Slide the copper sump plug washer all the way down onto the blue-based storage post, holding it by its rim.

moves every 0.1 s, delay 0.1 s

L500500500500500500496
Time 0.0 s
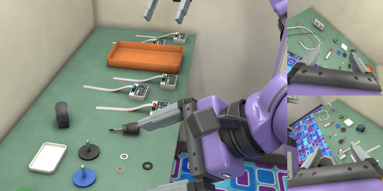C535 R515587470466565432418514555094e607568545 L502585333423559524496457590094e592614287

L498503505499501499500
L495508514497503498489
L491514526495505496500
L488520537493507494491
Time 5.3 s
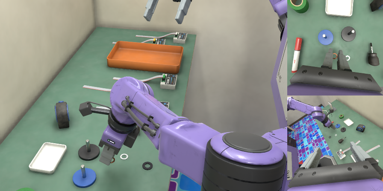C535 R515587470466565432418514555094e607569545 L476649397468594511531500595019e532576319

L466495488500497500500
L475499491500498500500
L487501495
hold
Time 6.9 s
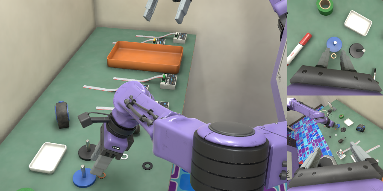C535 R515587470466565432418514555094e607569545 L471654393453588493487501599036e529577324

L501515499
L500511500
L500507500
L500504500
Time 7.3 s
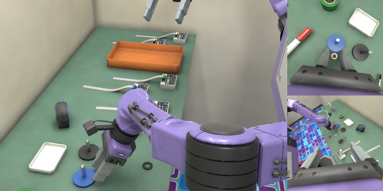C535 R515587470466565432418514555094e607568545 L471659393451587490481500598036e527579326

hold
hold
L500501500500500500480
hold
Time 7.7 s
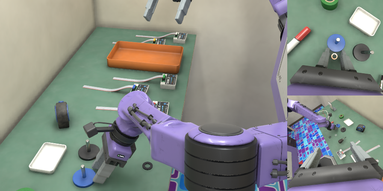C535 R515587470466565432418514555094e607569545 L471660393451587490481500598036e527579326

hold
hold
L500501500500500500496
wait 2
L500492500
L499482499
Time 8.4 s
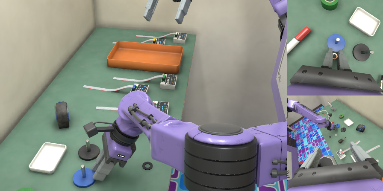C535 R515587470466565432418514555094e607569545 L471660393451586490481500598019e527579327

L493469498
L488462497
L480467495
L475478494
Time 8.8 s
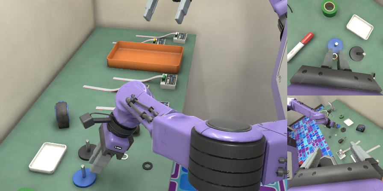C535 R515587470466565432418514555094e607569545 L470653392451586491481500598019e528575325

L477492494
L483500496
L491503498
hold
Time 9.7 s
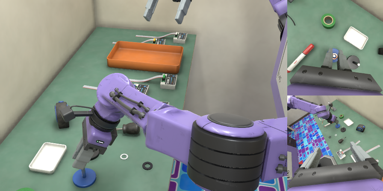C535 R515587470466565432418514555094e607569545 L461647390451586490481500598019e528575326

L500507500
L500509500
L500511500
L500514500
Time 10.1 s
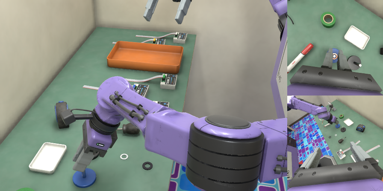C535 R515587470466565432418514555094e607569545 L461650390451586490481500598019e528576326

L500516500501501500500
L500516500
L500515500
L500511500
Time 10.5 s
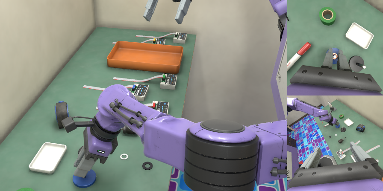C535 R515587470466565432418514555094e607569545 L461655390451587491482500598019e527578327

L500508500
L500504500
L500503500
hold
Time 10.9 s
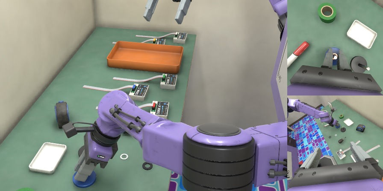C535 R515587470466565432418514555094e607569545 L460658390451587491482499598019e526580327

hold
L500501500500500499510
L500501500500500499508
hold
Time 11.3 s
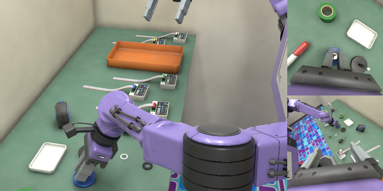C535 R515587470466565432418514555094e607569545 L461658390451587491482500598029e526580327

hold
L500497500
L501491500
L502481500500500500503
L504470500
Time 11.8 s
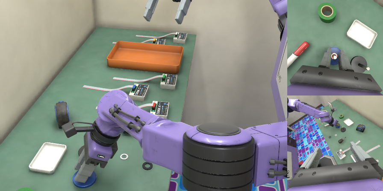C535 R515587470466565432418514555094e607569545 L461658390451587491482500598027e526579327

L507460501500499500505
L511454503
L516452504
L520452504
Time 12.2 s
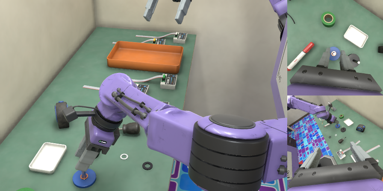C535 R515587470466565432417514555094e607569545 L463645391451587491481499598033e529574325

L521457503
L519466503
L513478503499500500503
L507489502
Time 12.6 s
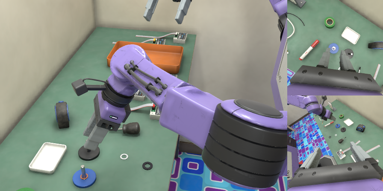C535 R515587470466565432417514555094e607569545 L470629392451587491481499598033e533566323

hold
L500499500
hold
hold
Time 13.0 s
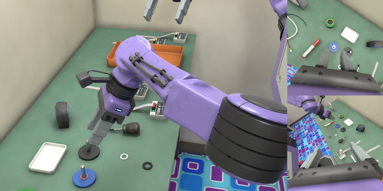C535 R515587470466565432418514555094e607569545 L472627392451587491481500598036e534565323

hold
hold
hold
hold
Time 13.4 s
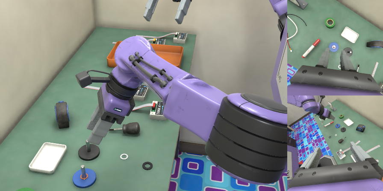C535 R515587470466565432418514555094e607569545 L471627392451587491481500598036e534565323

hold
hold
hold
hold
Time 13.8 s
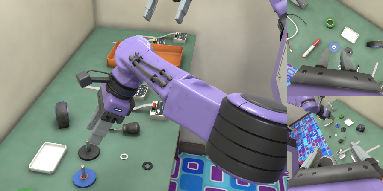C535 R515587470466565432418514555094e607569545 L471627392451587490481500598036e534565323

done
